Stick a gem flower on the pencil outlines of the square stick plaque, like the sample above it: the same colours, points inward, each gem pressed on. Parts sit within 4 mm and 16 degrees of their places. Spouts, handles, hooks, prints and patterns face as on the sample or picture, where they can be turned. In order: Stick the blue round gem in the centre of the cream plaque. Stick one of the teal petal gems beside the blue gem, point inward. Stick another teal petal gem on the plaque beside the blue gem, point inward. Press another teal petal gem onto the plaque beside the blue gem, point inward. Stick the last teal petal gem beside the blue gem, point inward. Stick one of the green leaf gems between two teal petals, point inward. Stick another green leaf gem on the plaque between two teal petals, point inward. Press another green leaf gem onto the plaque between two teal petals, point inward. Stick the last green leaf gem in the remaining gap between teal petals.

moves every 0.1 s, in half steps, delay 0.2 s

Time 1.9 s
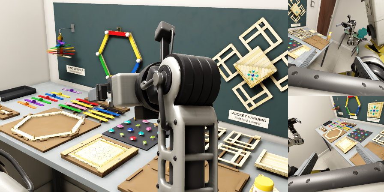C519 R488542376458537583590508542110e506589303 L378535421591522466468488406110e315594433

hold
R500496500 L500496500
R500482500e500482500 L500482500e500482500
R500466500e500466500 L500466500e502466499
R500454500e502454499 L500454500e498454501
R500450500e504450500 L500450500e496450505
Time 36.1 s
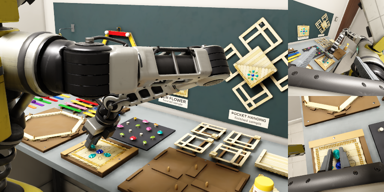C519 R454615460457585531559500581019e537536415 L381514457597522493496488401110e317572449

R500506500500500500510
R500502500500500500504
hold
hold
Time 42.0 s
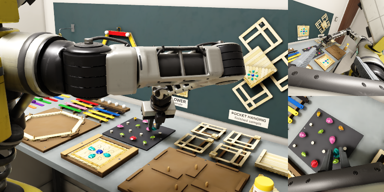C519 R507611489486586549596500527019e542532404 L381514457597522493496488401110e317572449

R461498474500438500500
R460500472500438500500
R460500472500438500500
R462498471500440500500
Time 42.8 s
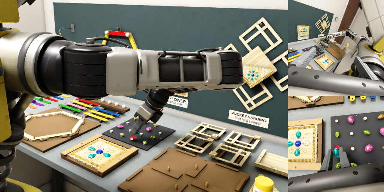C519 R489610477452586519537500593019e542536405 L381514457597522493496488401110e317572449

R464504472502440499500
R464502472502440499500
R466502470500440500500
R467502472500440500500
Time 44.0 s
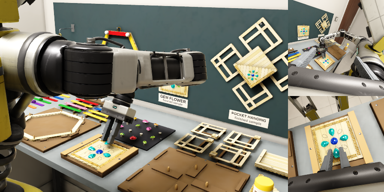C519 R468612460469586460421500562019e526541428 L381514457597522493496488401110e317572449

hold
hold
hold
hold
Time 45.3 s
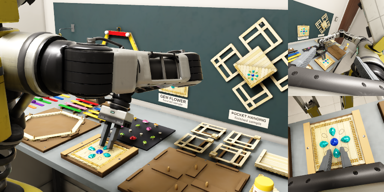C519 R467616459471586458418500557029e524542430 L381514457597522493496488401110e317572449

R500498500
R500490500
R500480500
R499482498
R499490498500500500476
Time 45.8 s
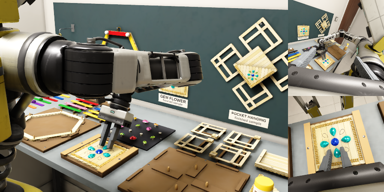C519 R467615459471586458418500557024e524541430 L381514457597522493496488401110e317572449

hold
R500502500
R500506500
R500510500
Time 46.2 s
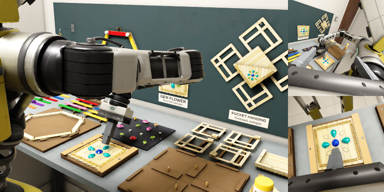C519 R467613459471586458418500557000e525540429 L381514457597522493496488401110e317572449

R500514500
R500514500
R500512500
hold
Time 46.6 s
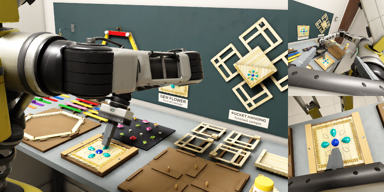C519 R467614459471586458418500557000e525541429 L381514457597522493496488401110e317572449

hold
hold
hold
hold
R499512498
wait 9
R499498498
R500484500501502502523
R501480509501514502500
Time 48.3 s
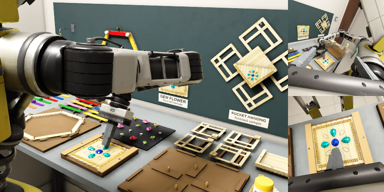C519 R467614459471586458418500557000e525541429 L381514456597522493496488401110e317572449

R505486516502528499500
R507492527502544499500
R509492533502554499500
R510494537500560497500
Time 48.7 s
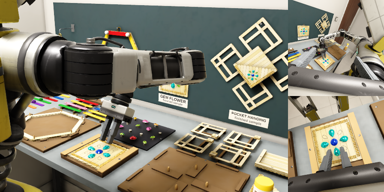C519 R467611460467586462424500565023e527540428 L381514457597522493496488401110e317572449

R511498542500564497500
R514500542502566499500e517488480
R515502541502566499500e516488481
R514502542500564497500
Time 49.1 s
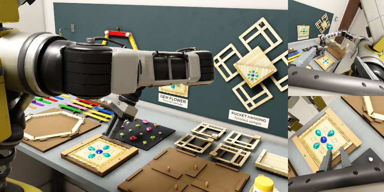C519 R470610470454587483466500594023e532538421 L381514457597522493496488401110e317572449

R514504542500564497500
R516504543500566497500
R517504540500564497500
R514504537500560497500
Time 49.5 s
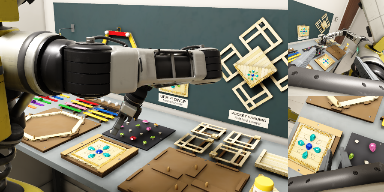C519 R473611478453588504509500600023e534537419 L381514457597522493496488401110e317572449

R512506533499554498500
R509506526499540498500e492482513
R507504517499526498500
R504502509499514498500
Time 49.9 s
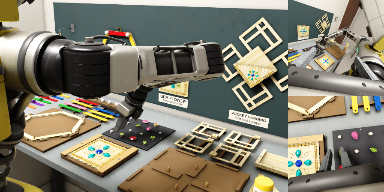C519 R476612486461589524552500586023e535534419 L381514457597522493496488401110e317572449

hold
R500500500
hold
R500502500
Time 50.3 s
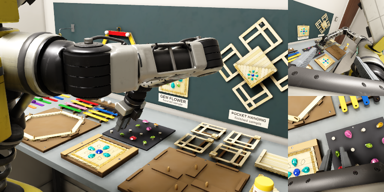C519 R477612488465589528562500578023e534532420 L381514457597522493496488401110e317572449

R500510500501504502500
R502520499501506502500
R500522497
R500516500
R500510500
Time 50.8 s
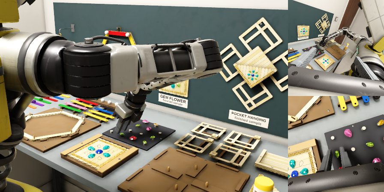C519 R477615488465589529564500577023e534533420 L381514457597522493496488401110e317572449

R500504500499500498485
hold
hold
hold
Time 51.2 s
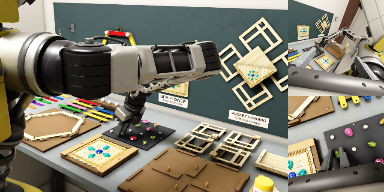C519 R477617488466589529564500577012e533534421 L381514457597522493496488401110e317572449

R500498500
R500488500501500502496
R502476499501504502500
R501478494500514500500
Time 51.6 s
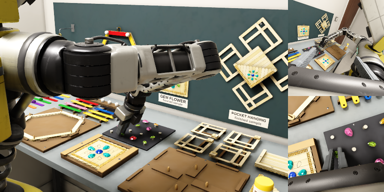C519 R477616488465589529564500577012e533534421 L381514457597522493496488401110e317572449

R499486488500526500500
R497490482500540500500
R498492477499552498500
R498494474497558500500
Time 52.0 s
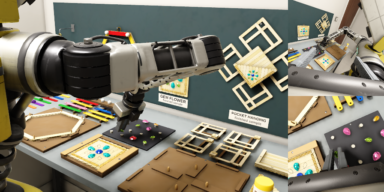C519 R477612486471589535577500563012e535529419 L381514457597522493496488401110e317572449

R499496471498562501500
R499496471501564502500
R500496473503564500500e495524506
R500498473500564500500e487522517
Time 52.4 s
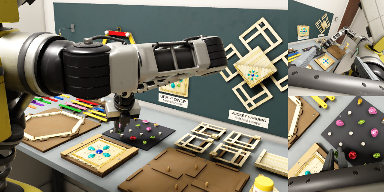C519 R476611480490589544597500523012e535532417 L381514457597522493496488401110e317572449

R499500471500564500500e482524523
R499500468500564500500e476526528
R499500468500562500500e476524528
R498502467500562500500e472524530
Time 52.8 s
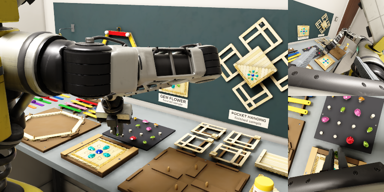C519 R476610474509589545598500481012e533536420 L381514457597522493496488401110e317573449

R498504467498564501500
R498502467498564501500
R498504467499562498500
R497504465499562498500
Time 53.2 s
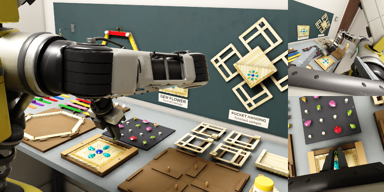C519 R476611466530589534575500433012e526543427 L381514457597522493496488401110e317572449

R497504465500562500500
R498504470500556500500e478524511
R497504472500550500500e483520507
R497504480500538500500e488518504
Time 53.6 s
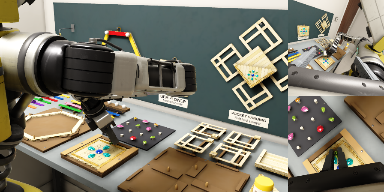C519 R475611459541589519542500409012e522549430 L381514457597522493496488401110e317572449

R498504484500526500500e493514500
R500502493500514500500
hold
hold
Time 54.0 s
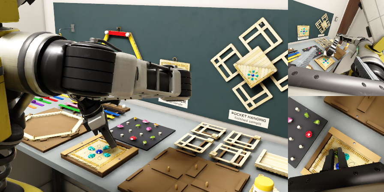C519 R475612455545589508517500402012e519553431 L381514457597522493496488401110e317572449

hold
R498510501
R498520501
R501520502
R501514502
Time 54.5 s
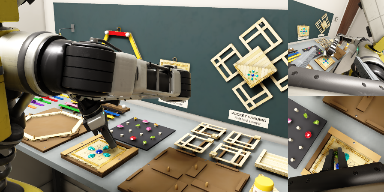C519 R475613455545589507517500401012e518553431 L381514457597522493496488401110e317572449

R500508500
R500504500500498500510
R500502500500500500504
R500500500
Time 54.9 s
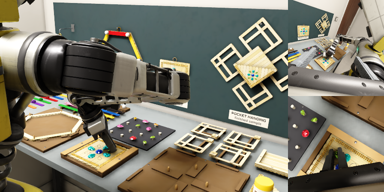C519 R475616455545589507517500401012e518555431 L381514457597522493496488401110e317572449

R500492500500500500500
R500484500
R500484500
R500490500500500500484
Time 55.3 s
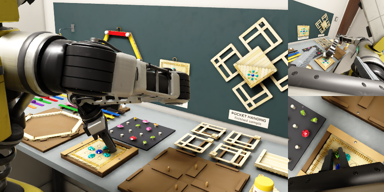C519 R474615455545589508517500402016e518554431 L381514457597522493496488401110e317572449

R500498500
R500502500
R500506500
R500510500
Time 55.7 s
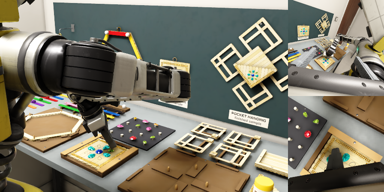C519 R474613455545589508517500402000e518554431 L381514457597522493496488401110e317572449

R500512500
R500514500
hold
hold
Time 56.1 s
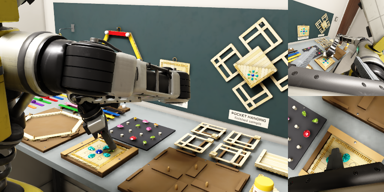C519 R474615455545589508517500402000e518554431 L381514457597522493496488401110e317572449

hold
hold
R502496499
R504482502498500501523
R519476516500496500500
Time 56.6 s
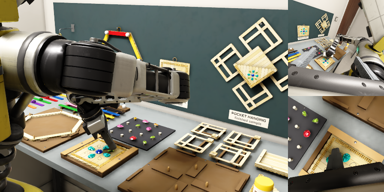C519 R474615455545589508517500402000e518554431 L381514457597522493496488401110e317573449

R537480530502488499500
R557488547502482499500
R574494560500480497500
R581498567502476496500
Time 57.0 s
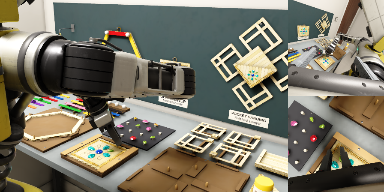C519 R480611460545589511523500403023e521551430 L381514457597522493496488401110e317572449

R584502570502474496500e533468474
R580506565502476496500
R571506557500480497500
R554506543502484499500
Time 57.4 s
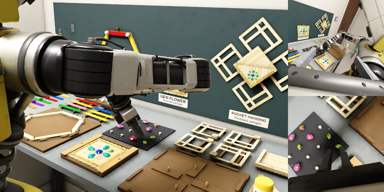C519 R500611477544587520542500409023e530543423 L381514457597522493496488401110e317572449

R534504530502490499500
R515504514502496499500
hold
R502500499
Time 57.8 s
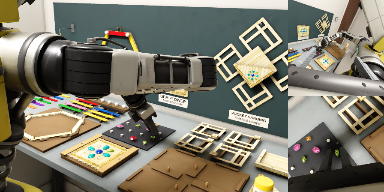C519 R508612483543587524549500413023e532542420 L381514457597522493496488401110e317572449

hold
R500502500
R500512500500502500500
R500520500500506500500
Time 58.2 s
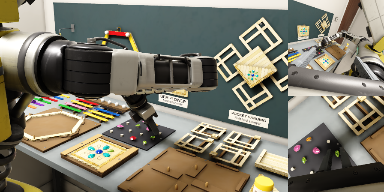C519 R509612483543587525549500413023e532542420 L381514457597522493496488401110e317572449

R500520500
R500516500
R500510500
R500504500500500500485
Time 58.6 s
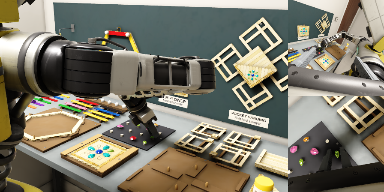C519 R509616483544587523547500412023e531544421 L381514457597522493496488401110e317572449

hold
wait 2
R500498500500500500496
R500488500
R497476500500498500500
